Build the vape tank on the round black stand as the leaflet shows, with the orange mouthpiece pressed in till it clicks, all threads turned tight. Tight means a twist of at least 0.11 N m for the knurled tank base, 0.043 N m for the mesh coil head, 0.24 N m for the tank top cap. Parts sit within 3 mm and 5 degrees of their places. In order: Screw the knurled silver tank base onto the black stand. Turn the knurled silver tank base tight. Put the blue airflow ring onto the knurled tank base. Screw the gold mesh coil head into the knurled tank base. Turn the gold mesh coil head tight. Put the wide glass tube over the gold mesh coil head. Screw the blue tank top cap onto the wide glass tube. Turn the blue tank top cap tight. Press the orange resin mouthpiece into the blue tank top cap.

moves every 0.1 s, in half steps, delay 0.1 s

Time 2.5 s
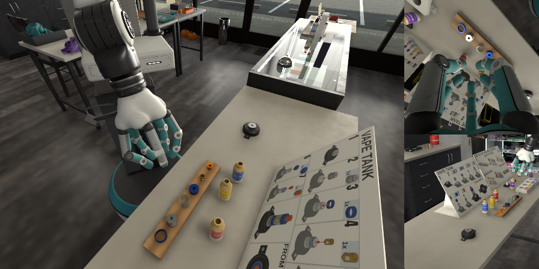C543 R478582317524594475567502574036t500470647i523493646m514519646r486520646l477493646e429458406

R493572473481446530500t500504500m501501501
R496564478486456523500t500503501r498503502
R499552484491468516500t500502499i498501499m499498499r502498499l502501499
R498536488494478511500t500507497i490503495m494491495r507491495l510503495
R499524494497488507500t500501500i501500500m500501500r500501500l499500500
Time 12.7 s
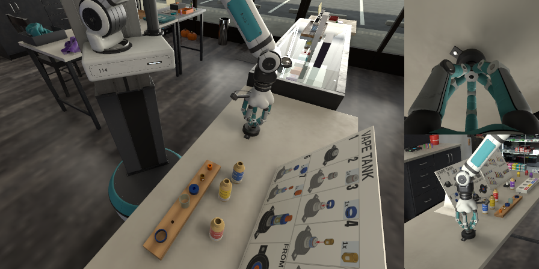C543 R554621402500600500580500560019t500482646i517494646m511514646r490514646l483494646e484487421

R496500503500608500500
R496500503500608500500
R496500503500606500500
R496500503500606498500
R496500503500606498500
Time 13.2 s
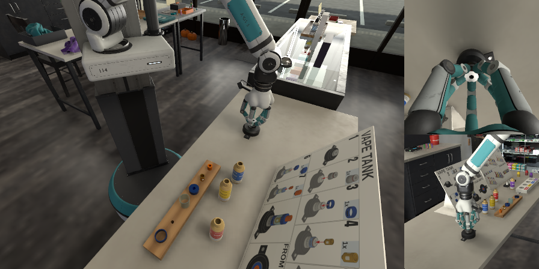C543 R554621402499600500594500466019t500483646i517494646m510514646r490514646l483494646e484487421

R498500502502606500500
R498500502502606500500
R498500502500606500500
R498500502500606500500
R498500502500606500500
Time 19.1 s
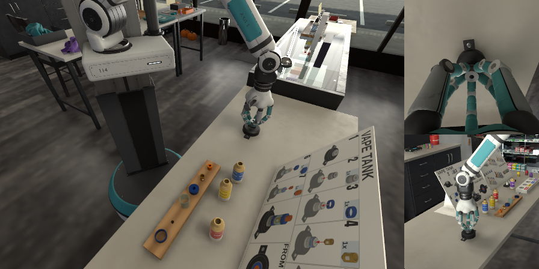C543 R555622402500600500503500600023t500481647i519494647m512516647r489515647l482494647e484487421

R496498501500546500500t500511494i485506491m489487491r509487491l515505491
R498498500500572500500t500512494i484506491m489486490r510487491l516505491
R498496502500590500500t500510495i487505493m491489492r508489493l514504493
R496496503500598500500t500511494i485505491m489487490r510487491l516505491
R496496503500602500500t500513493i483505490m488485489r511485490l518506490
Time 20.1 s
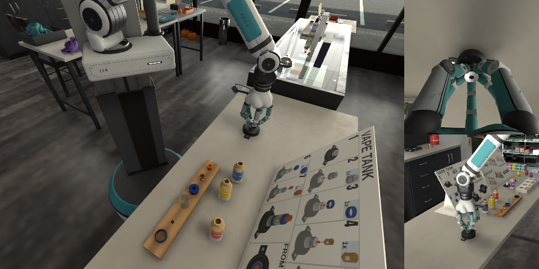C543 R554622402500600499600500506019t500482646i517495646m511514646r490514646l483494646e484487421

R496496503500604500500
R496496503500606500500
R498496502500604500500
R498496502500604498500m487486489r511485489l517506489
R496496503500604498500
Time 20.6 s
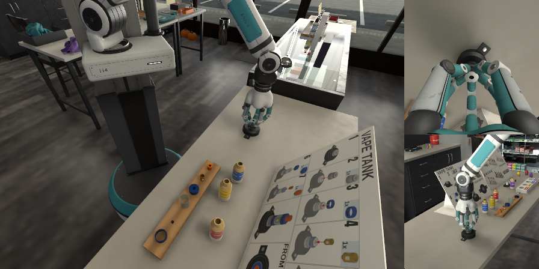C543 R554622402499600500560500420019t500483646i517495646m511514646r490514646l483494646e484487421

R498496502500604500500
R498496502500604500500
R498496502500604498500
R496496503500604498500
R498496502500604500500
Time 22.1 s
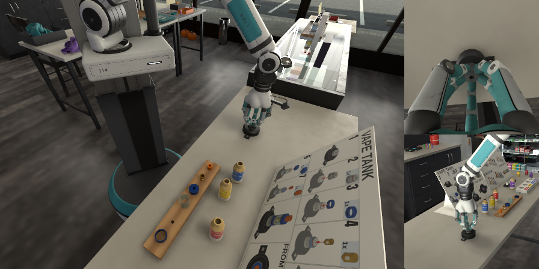C543 R554622402500600500400500505020t500482646i517495646m511515646r490514646l483494646e484487421

Rt500500499i500500499m500499500r500499500l501500500
Rt500499500i501500500m501500500r500501500l499500500
R496496503500496500500m500500499r500500499
R498498500500494500500t500499500i500500499m500501499r499501499l499500499
R498498500500490498500i500500499
R498496500500466498500t500496499i503498499m502503499r497503499l496498499
R496496501500438500500t500496500i504498500m502503500r498503500
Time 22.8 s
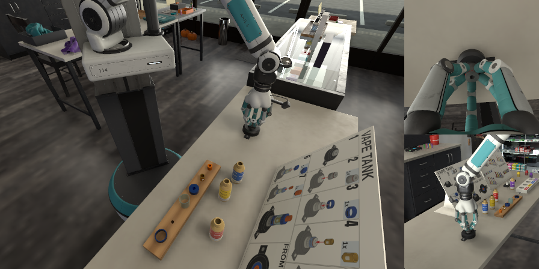C543 R554622402500600500400500497024t500480646i520495646m513517646r489516646l481494646e484487421

R496498501500416500500t500497500l497499500
R498498500500402500500r499502501l499500501
R498498500500396500500t500499501r499502501l499500502
R496498501500396500500m500501500l499500501
R496498501500396500500t500499500
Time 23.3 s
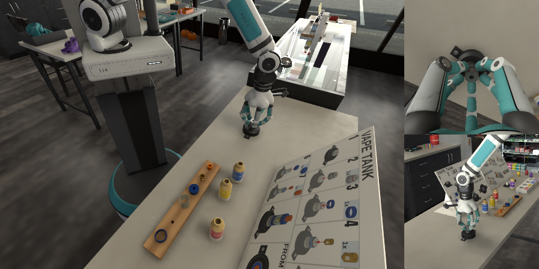C543 R554622402500600500437500423032t500476646i523493646m515519646r486519646l477493646e484487421

R498496500500396500500t500499500r499501500
R498498502500396500500l499500500
R498498502500396500500
R496498501500396500500
R496498501500396500500
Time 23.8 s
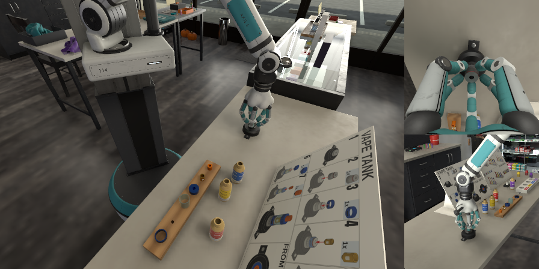C543 R554622402500600500529500404033t500475646i523493646m514520646r486520646l476493646e484487421

R498498500500396500500
R498498500500394500500
R498496500500394500500
R498496500500396500500
R498496502500396500500
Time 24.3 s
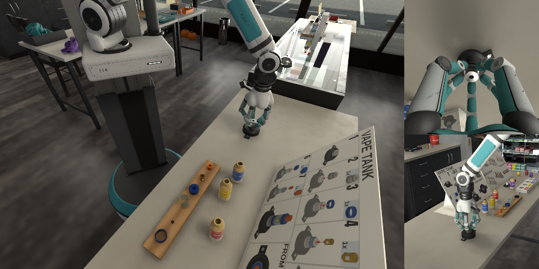C543 R554622402500600500596500471034t500475646i523493646m514520646r485520646l476493646e484487421

R496498503500396500500
R498498500500396500500
R498498500500396500500
R498498500500396498500
R496498503500396498500
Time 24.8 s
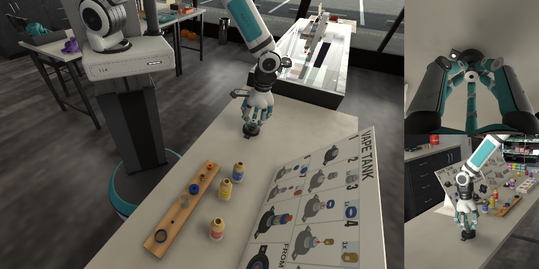C543 R554622402500600500577500563034t500475646i523493646m514520646r485520646l476493646e484487421

R496496501500398500500
R496498501498404500500
R498498500500418500500
R498498502500450500500
hold
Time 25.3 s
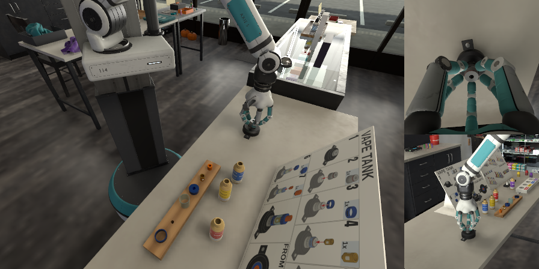C543 R554622402500600500503500600034t500475646i523493646m514520646r485520646l476493646e484487421

hold
hold
Rt500503500i498500500m498498500r502498500l503501500
R498496500500502500500t500507500i495501500m496495500r504495500l506502500
R498496500500504500500t500505500i491502500m495492500r505492500l507502500
R496498501500506498500t500505500i496501500m498496500r502496500
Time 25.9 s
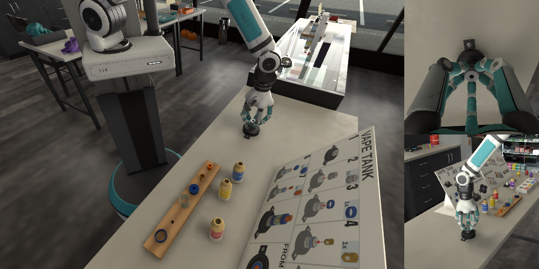C543 R554622402500600500501500600027t500479647i521493646m512517646r487518647l479494647e484487421

R496498501500510498500t500501500i496501500m500499500r503496500l505501500
R498498500500520500500t500504498i496502497m497496497r502497497l505501497
R498500500500546500500t500508495i489504494m492490493r507491493l512503493
R496500501500572500500t500510494i487505492m490488491r507489492l514504491
R496498503500590500500i487505492m490488492r507489493
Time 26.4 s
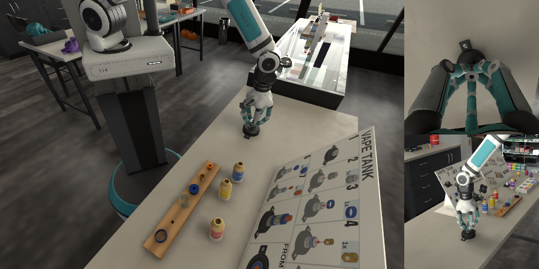C543 R554622402500600500528500596020t500482646i518494646m511515646r490514646l483495646e484487421

R496496503500600500500t500511494i484505490m488486490r509487491l516505490
R496496503500604500500t500512493i483506490m488484489r510486490l518506489
R498496502500604500500
R498496502500604500500
R498496502500604500500m488485489
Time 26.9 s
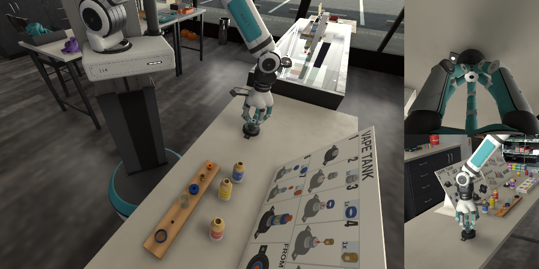C543 R554622402500600500594500534019t500482645i517495645m511514646r490514645l483495646e484487421

R498496502500604500500
R498496502500604498500
R498496502500604498500
R498496502500604500500
R498496502500604500500
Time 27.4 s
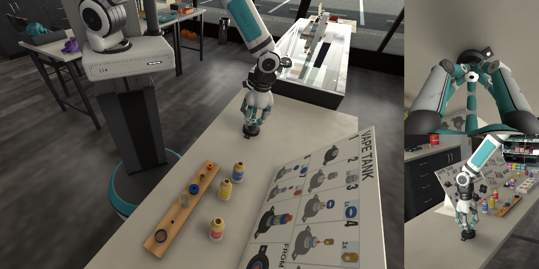C543 R554622402500600500581500441019t500483645i517495645m511515646r490514645l483495646e484487421

R498496502500604500500
R498496502500606498500
R498496500500606498500
R498496500500604500500
R498496502500604500500
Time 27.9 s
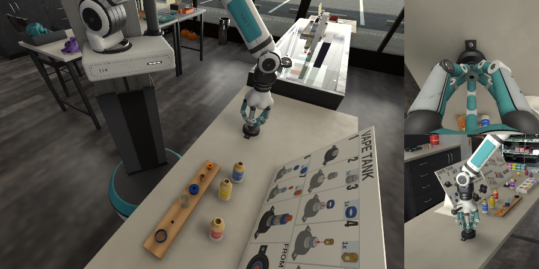C543 R554622402499600500496500400019t500483645i517495645m511515646r490514645l483495646e484487421

R498496502500604498500
R498496502500604498500
R498496500500604500500
R498496500500604500500
R498496500500602498500t500512494i483504490m487485489l518507489
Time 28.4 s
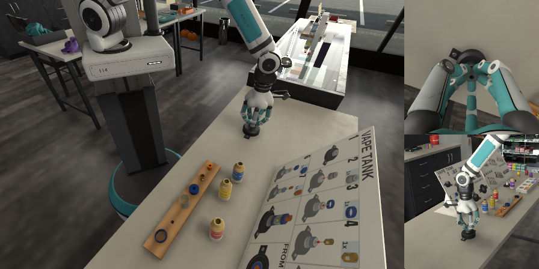C543 R554622402499600500415500448019t500483645i517495645m511515646r490514645l483495646e484487421

R498496500500586498500
R498496502500566500500
R498496502500536500500
R498496500500512500500t500509495i486504492m489487491r509489493l515505491
Rt500508496i488503493m490489492r508490494l513505492
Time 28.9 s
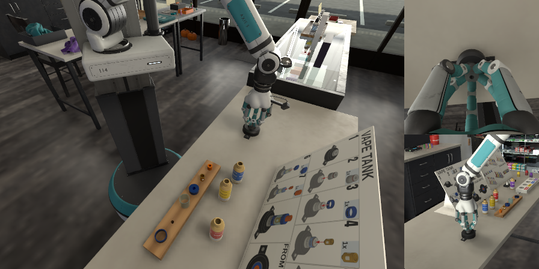C543 R554622402500600500400500505019t500483646i517495645m511515646r490514645l483495646e484487421

Rt500507496i489503494r507491494
Rl513504493
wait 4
Rt500504498i494502497m495494496r504495497l507502496
R498496500500498500500t500500501i499500500m500499500r500499500l501500500
Rt500499500i501500500m500501500r500501500l499500500
R498496500500498500500m500501500r500501500
R498496500500496498500t500499499i501500499m500501499r500501499l499500499
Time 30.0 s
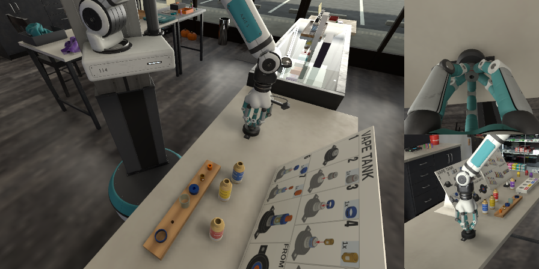C543 R554622402500600501400500504022t500481647i518494646m512516647r489515646l481494647e484487421

R498498500500490498500t500499499m501500499r500501499
R496496501500466500500t500496500i503498500m502502499r498503499l497499499
R496498501500438500500t500497500l497499500
R498498500500416500500i502499500
R496498503500402500500t500498501i502500501m501502501r499501501l498499501
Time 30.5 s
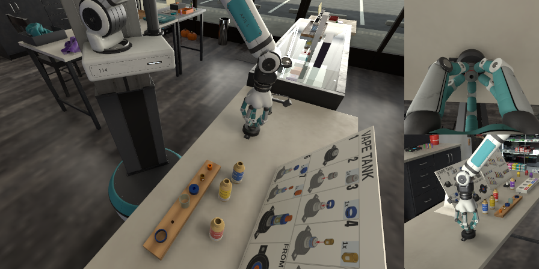C543 R555622401500600501402500478028t500478646i521493646m513518646r488518645l479494646e484487421

R496498503500396500500i502500501r499501501
R498498500500394500500t500498501m501501501r499501501
R498498500500394500500l499499500
R498496500500396498500
R496496503500396498500
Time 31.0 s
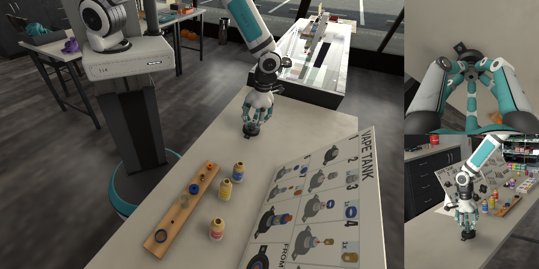C543 R555622401499600500462500407033t500476647i523493646m514520647r486520646l477493646e484487421

R496498503500394500500
R498498500500394500500
R498498500500394500500
R498496500500396500500
R496498503500396500500
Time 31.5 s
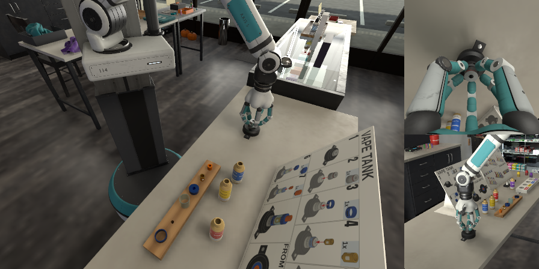C543 R555622401500600500557500418033t500475647i523493646m514520647r486520646l476492646e484487421

R496498501500394500500
R498498500500394500500
R498496500500396500500
R498498500500396500500
R496498503500394500500
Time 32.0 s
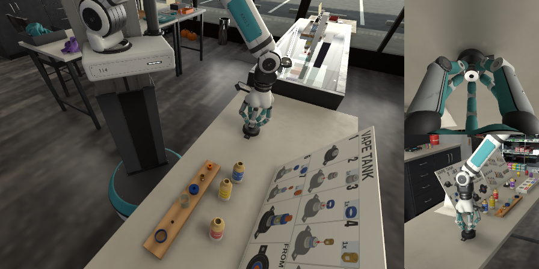C543 R554622401500600500600500502033t500475647i523493646m514520647r486520646l476492646e484487421

R496498503500394500500
R498496500500396498500
R498496500500396498500
R496498501500408500500
R496498501500446500500
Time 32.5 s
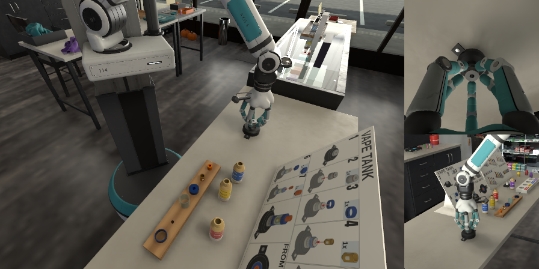C543 R555621401500600500554500584033t500475647i523493646m514520647r486520646l476492646e484487421

R498498500500482500500
hold
hold
Rt500502500i498500500m499498500r501498500l501501500
Rt500505500i496501500m497496500r502496500l505502500
R496498503500504500500t500505500i495501500l508503500
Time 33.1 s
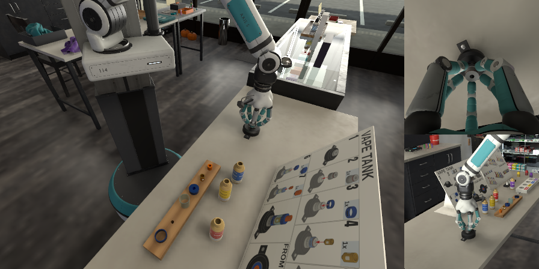C543 R554622401500600500532500595032t500476647i523493646m514520647r486520646l477492646e484487421

R496498503500506500500t500505500i495502500m497496500r503496500l504501500
R498498500500510500500t500505500i495502500m497496500r503496500l505501500
R498496500500520500500t500500499i495502500m497496500r503496500l501500500
R498498500498546498500t500504498i495501498m497496498r503496498l505501498
R498498500498572498500t500509495i488504493m492490493r507490493l512504494
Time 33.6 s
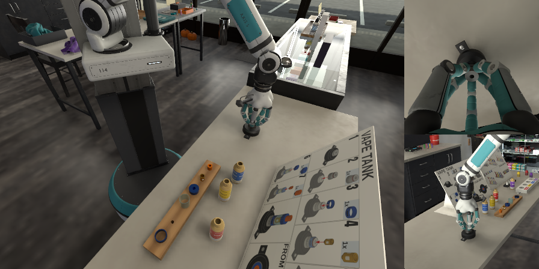C543 R554621402500600500540500592023t500481648i518494648m512515648r489516648l482494647e484487421

R498498500500590500500t500514493i482507488m488485488r510484488l518506489
R498498500500598500500t500514492i481508487m488485487r511483487l519506488
R498496500500602500500
R498496500500604500500t500513493m488486489r510484489l518505489
R498496500500604498500l518504489
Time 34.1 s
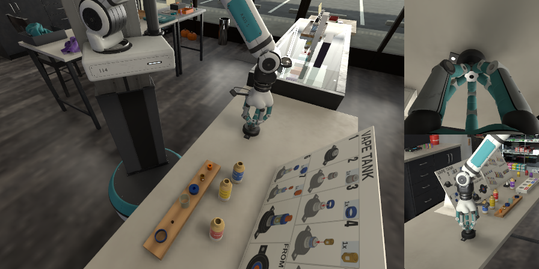C543 R554622402500600500594501533019t500482646i516494646m511514646r490515646l483495646e484487421

R498496500500604498500r509483489
R498496500500604500500
R498496500500602500500
R498496500500602498500
R498496500500604498500i483509489
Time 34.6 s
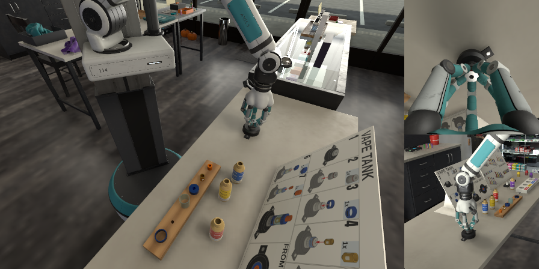C543 R554622402499600500580500440019t500482646i516494646m510514646r490515646l484495646e484487421

R498496500500604500500
R498496500500604500500
R498496500500604498500
R498496500500604498500
R498496500500602500500
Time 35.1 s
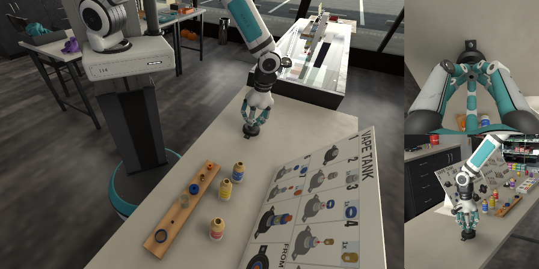C543 R554622402500600500496500400019t500482646i516494646m510514646r489515646l483495646e484487421

R498496500500602500500
R498496500500600500500
R498496500500592500500t500509495i487508491m492488492r507485491l515503491
R498496500498580500500i487509491m491489492r506485491l515501492
R498496500498564500500t500510495i486512490m488489491r506483490l518499491
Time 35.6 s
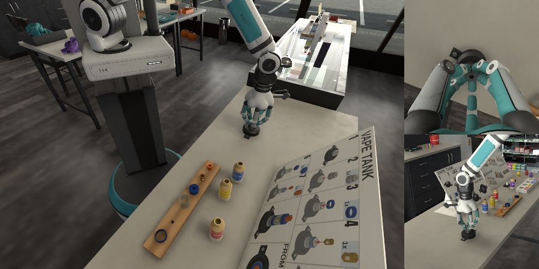C543 R554622402500600501417500444019t500483646i516492646m512513646r491516646l483497646e484488421

R498496500500550498500t500511494i484514488m485488490r507481489l520498489
R498496500500536498500i484515488l521496489
R496496501500524500500t500511494i485517488m483490490r506481489l521494489
R498496500500514500500m482491490r505480489l521492489
Ri485519488m480492489r504480489l521490489
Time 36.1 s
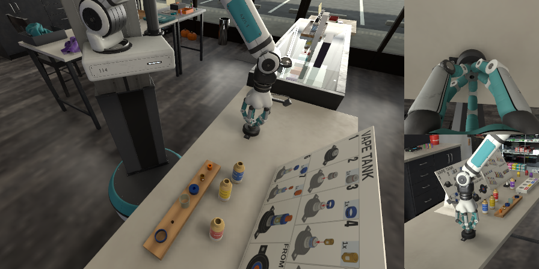C543 R554622402500600501402500482019t500483646i515490646m514511646r492516646l483500646e484487421

Ri486519488r503480489l522489489
Ri484515488m479493489r503480489l522488489
Rt500508496i488507493m488494494r504488494l515494493
Rt500502499i497501499m497499499r501497499l504498499
R498496500500504500500t500499500i500499500m500501500r500501500l499500500
Ri501500500m500501500r499500500
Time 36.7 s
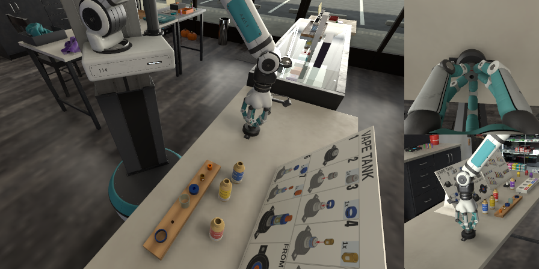C543 R554622402500600501401500484021t500482646i517495647m515510646r492517646l482500646e484487421

R498496500500504500500t500499500r499500500l500499500
R498494500498504500500i501500499m500501499r499500499l500498499
R496490501t500497499i504499499m502504499r497502499l497497499
R496484503500502500500t500492499i507497500m503508500r494505499l494494499
R496474501t500493500m501508501r493505500l493493500
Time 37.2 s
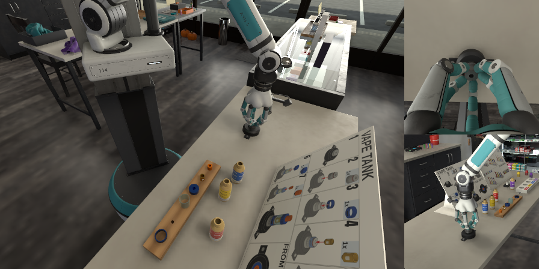C543 R554621401500600500401500487026t500479646i520494646m516513645r490519646l479499645e484487421

R491458493m500507501r495503501l496494501
R480448481500498498500t500499501m499504501
R460452456497492492500
R442464433494488487500
R431478421489486484500
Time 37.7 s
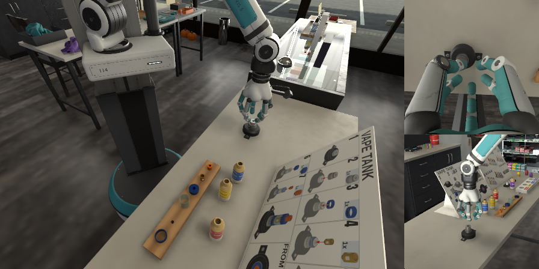C543 R549610394504600499401504483038t500473647i525492646m516521646r484522646l474492646e477479420

R431488419487484482500
R431494419482482481500
R431496419481480483500
R429498419479480485500
R429500419478482490500
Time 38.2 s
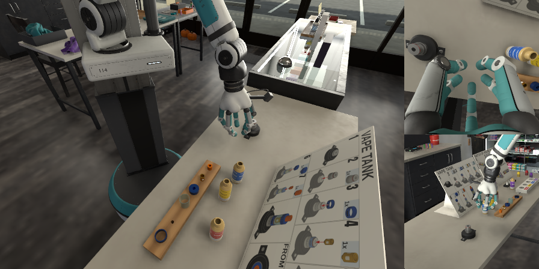C543 R531608372522597487407516466038t500473647i525492646m516521647r484522646l474492646e462469414

R431498419479484496500
R433498418484484503500
R433498416487482506500
R431498417488482510500
R431498417488484510500
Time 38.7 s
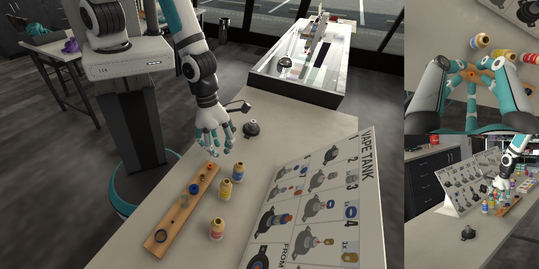C543 R513608348526594476415510449038t500473647i525492646m516521647r484522646l474492646e453467406

R431498417490484510500
R431496417490484512500
R431498417490484512500
R433498416492484512500
R431498417492484512500
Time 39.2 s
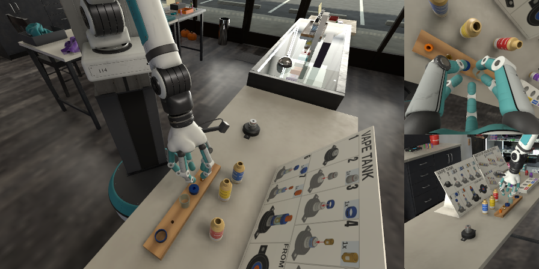C543 R495608325520594471424497436038t500473647i525492646m516521647r484522646l474492646e447469396

R433500416492484512500
R436504422494484511500
R441508431496488511500
R451512442495492507500
R462518456497496505500
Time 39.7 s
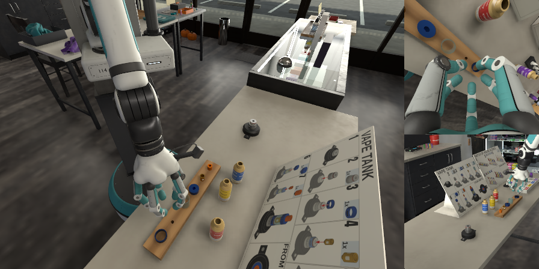C543 R479610304515594469434486426038t500473647i525492646m516521647r484522646l474492646e441474386

R472520470
R485518484498500502500
R493510493
R496504501
hold
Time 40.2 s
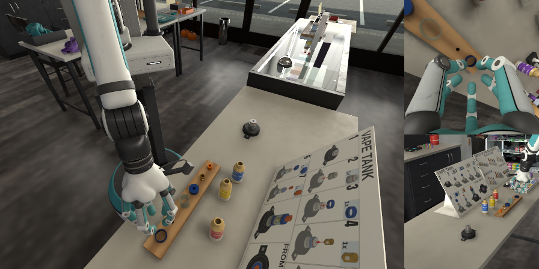C543 R474614298513594468435484425038t500473647i525492646m516521647r484522646l474492646e439478380

R498498502
hold
hold
hold
R498500502
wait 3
R499504496502500502500
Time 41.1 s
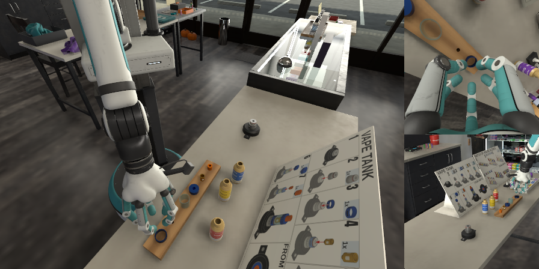C543 R474615298513594468435484425038t500473647i525492646m516521647r484522646l474492646e440479380

R502510489507500503500
R505516483517500507500
R505518481526500512500
R505522483533500513500
R504526487533500513500
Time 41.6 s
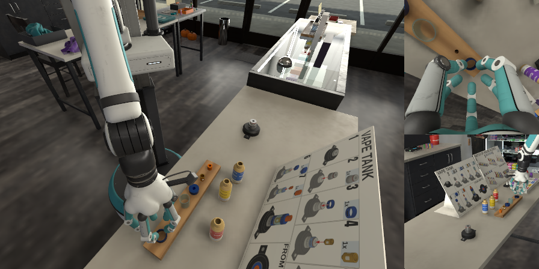C543 R475618295508598480436489424038t500473647i525492646m516521647r484522646l474492646e442485375

R500530490526500510500
R499532494517500507500
R500526498
R500516502
R498506502
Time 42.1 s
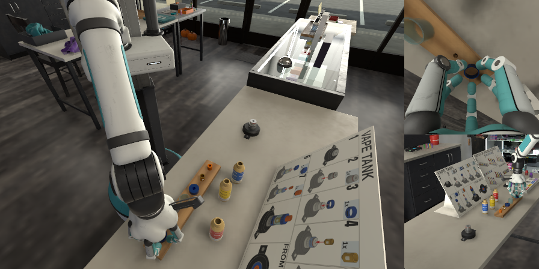C543 R476626293500600500436500423038t500473647i525492646m516521647r484522646l474492646e445500367

hold
hold
hold
Rt500504500i497501500m497498500r501497500l503500500
Rt500505500i496501500m497496500r502496500l504501500
Rt500505500i496501500m497496500
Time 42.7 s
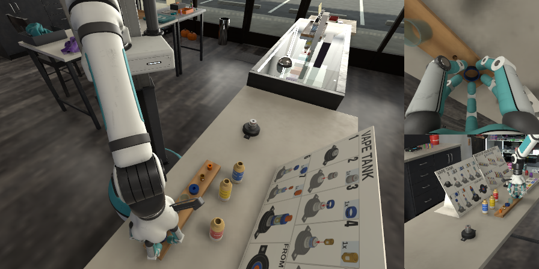C543 R476627293500600500436500423035t500475647i524492646m515521647r485521646l475492646e445500367

Rt500505500i495501500m497496500r503496500l504501500
Ri496501500m497497500r503496500l504501500
Rt500500499m500500499l504501500
Rt500504498i497501498m497496498r502497498l503501499
Rt500507496i492503495m494492495r505493495l507502496
Rt500509496i490504494m493490494r506492494l509503495
